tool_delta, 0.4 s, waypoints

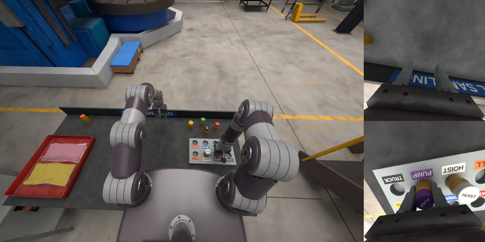R 251 815 290, 0 100 0, -100 0 2, 38. L -155 747 554, 0 100 0, -100 0 2, 54. Base. Camera 875, 0 82 57, 100 0 0

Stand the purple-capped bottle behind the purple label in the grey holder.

R500500505500500500495 L500500500 B500500500
